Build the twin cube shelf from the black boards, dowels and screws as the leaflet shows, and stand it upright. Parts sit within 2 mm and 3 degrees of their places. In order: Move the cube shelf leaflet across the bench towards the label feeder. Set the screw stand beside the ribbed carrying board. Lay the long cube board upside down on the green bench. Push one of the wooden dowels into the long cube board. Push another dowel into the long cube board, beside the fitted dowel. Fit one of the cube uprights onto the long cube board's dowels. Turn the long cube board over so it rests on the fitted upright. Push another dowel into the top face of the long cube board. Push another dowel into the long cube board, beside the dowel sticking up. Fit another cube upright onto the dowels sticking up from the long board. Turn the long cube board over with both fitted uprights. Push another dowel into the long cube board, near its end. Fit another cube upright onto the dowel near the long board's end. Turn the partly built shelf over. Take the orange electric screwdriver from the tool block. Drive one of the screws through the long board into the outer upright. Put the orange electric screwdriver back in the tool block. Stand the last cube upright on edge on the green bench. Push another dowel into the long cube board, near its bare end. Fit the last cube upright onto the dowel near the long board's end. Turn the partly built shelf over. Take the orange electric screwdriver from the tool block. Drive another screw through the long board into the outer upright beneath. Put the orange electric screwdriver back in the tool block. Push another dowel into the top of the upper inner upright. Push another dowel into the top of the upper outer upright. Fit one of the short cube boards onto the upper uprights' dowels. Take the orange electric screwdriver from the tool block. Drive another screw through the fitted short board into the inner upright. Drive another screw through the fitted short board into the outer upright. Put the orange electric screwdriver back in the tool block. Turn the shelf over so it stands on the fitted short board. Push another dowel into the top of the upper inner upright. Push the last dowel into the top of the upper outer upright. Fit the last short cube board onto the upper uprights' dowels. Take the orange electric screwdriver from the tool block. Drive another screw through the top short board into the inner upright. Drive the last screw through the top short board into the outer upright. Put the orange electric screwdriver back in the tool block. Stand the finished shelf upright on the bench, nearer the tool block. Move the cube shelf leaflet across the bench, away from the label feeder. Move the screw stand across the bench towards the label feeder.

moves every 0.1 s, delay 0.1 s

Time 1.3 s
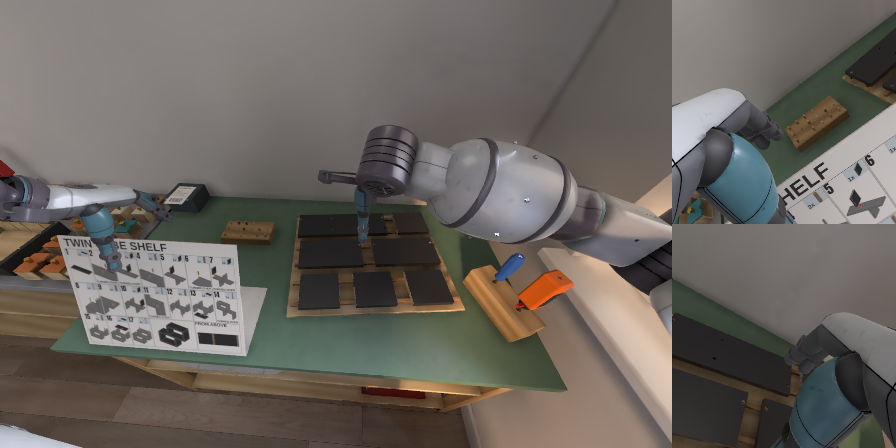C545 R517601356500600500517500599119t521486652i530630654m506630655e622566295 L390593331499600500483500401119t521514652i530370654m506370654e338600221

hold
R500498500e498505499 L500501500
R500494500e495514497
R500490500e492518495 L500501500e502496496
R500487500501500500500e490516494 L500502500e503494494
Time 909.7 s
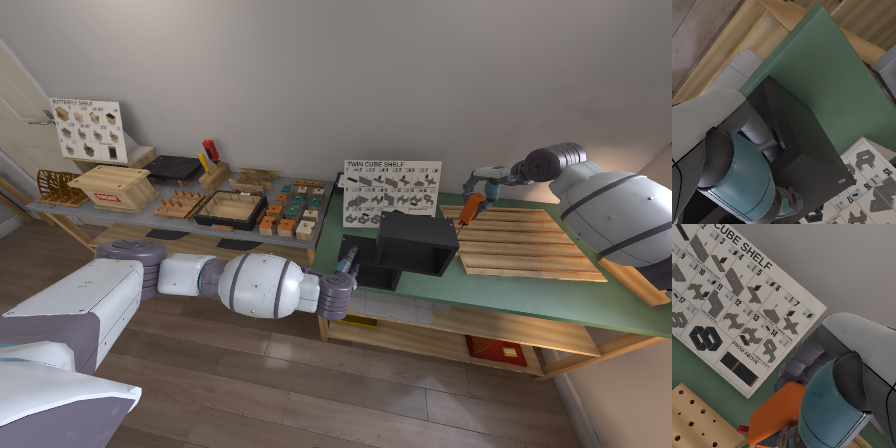C545 R615624397499600504482496598034t507528651i530579654m507586655e649587260 L513656367540500592500400500010t522463655i529434654m506433652e388604317

R500500499
Rt513541487i499476491
hold
hold
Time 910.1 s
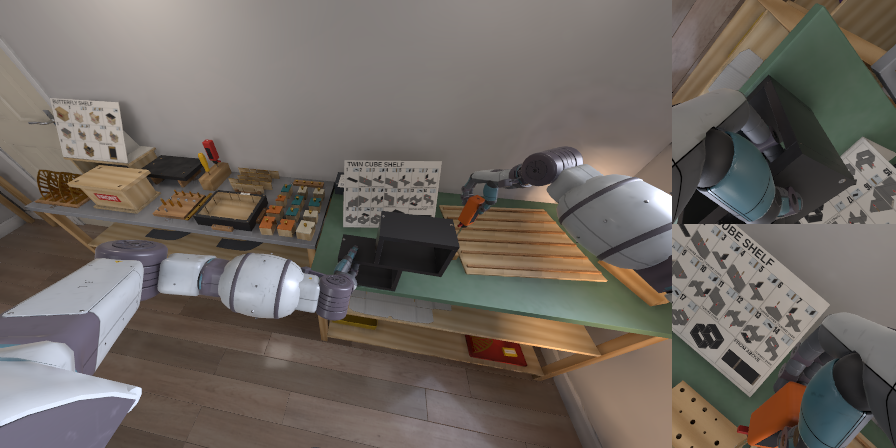C545 R615625397499600504482496598034t507528651i531579654m507586655e649587260 L513657367540500592500400500010t522463655i529434654m506433652e388604317

R500502500
R500505500
R500509499499500500500
R500510499
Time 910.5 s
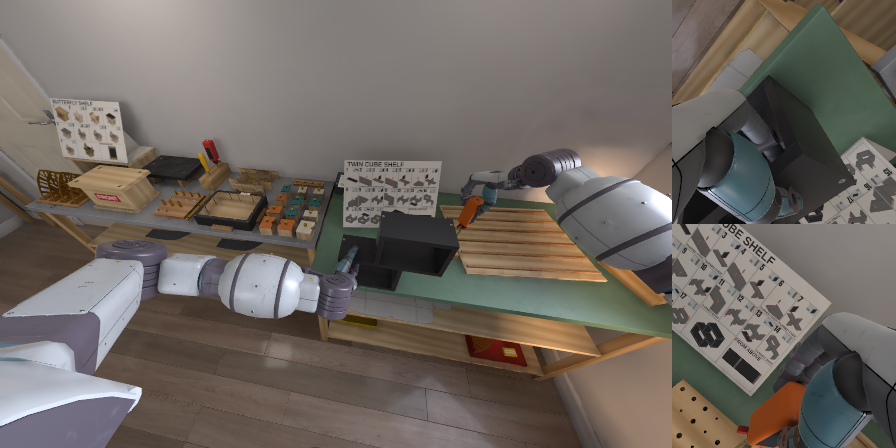C545 R615627397499600504482496598034t506529651i531579654m507586655e649587260 L513657367540500592500400500010t522463655i529434654m506433652e388604317

R499510499
R499508500
R499505500
R500504500
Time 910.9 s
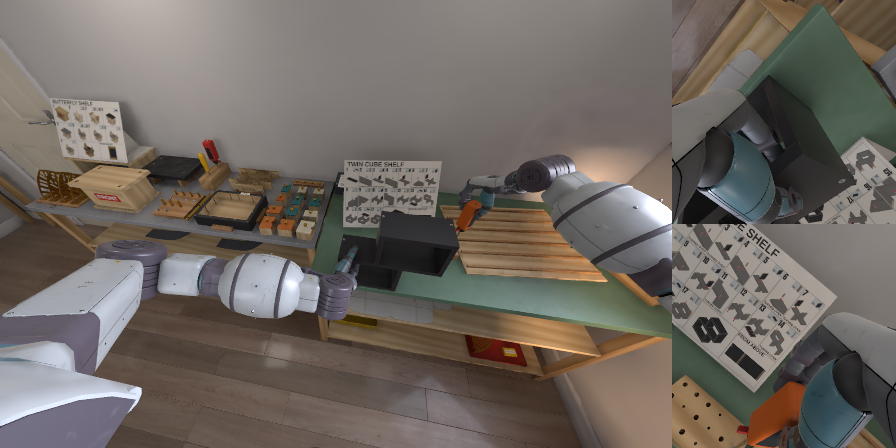C545 R615631397499600503482496598034t506529651i531579654m507586655e649589260 L513657367540500592500400500010t522463655i529434654m506433652e388604317

R500503499
R500503499
R500503500
R500504500
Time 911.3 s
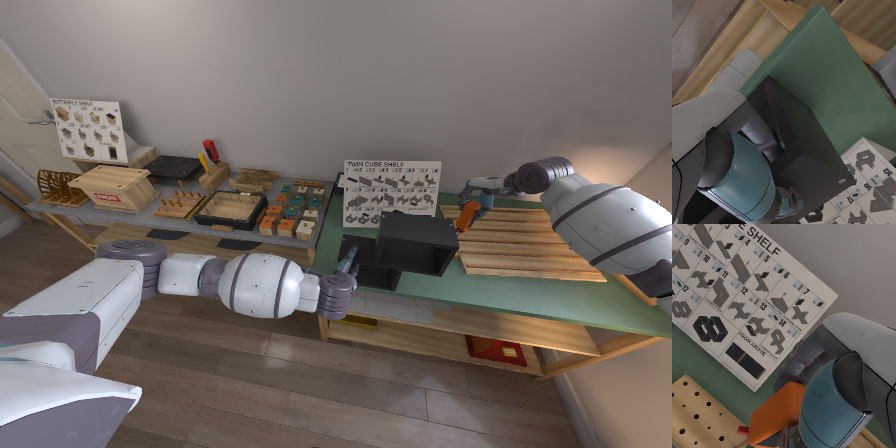C545 R615632397499600504482496598034t506529651i531579654m507586655e649589260 L513657367540500592500400500010t522463655i529434654m506433653e388604317

hold
hold
R501504499499501500500
hold
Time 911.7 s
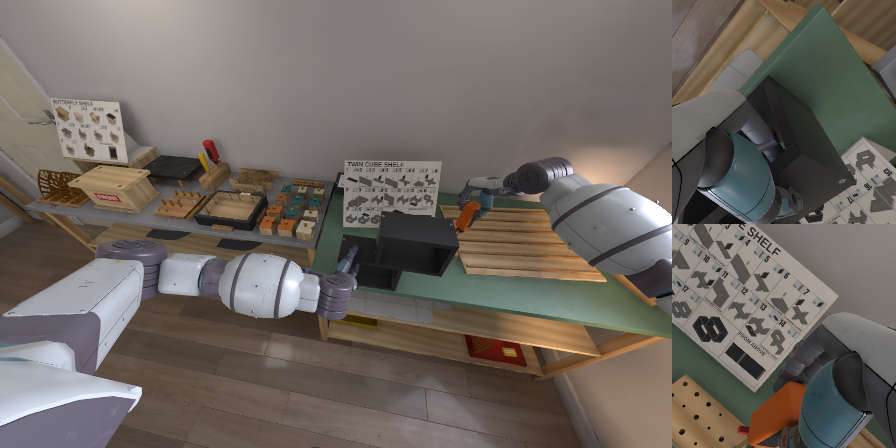C545 R615632398499600504482496598034t506529651i531579654m507586655e649589260 L513657367540500592500400500010t522463655i529434654m506433652e388604318

R500504500
hold
hold
R501502500
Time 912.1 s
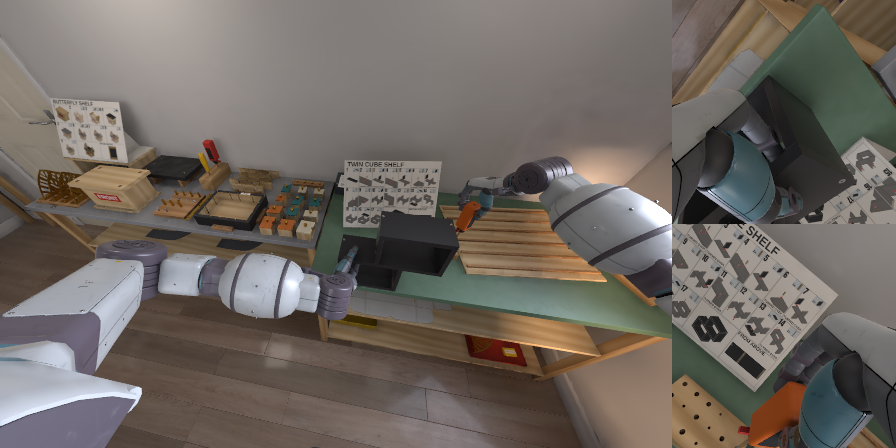C545 R615632398500600503483497598034t506529651i531579654m507586655e649589260 L513657367540500592500400500010t522464655i529434654m506433652e388604318

R501499500
R501494500
R500489500
R500484500
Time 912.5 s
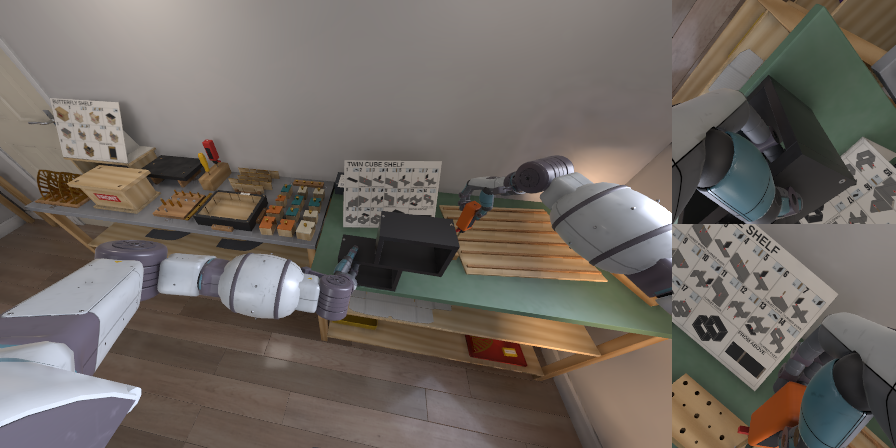C545 R615630397499600503483497598034t506529651i531579654m507586655e648589260 L513656366540500592500400500010t522464655i529434654m506433652e388604317

R500484500
R500485500
R500485500
R500480500
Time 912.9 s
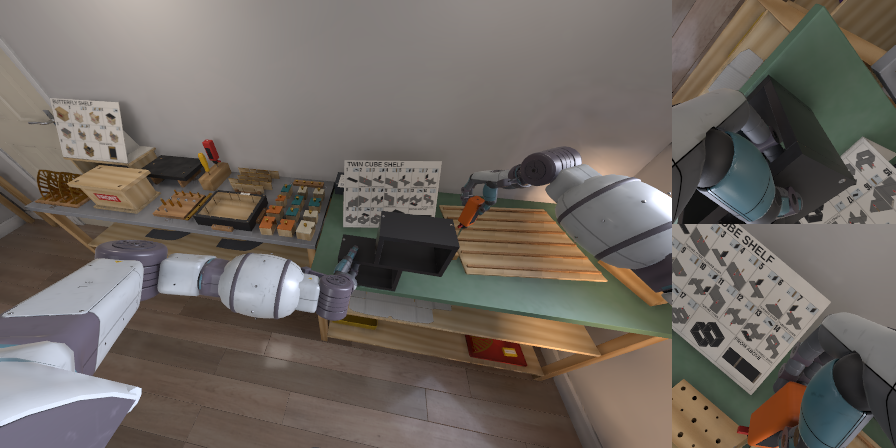C545 R615625397499600503483497598034t506529651i531579654m507586655e649587261 L513656367540500592500400500010t522463655i529434654m506433652e388604317

R500477499
R500478499
R500484500
R500490500
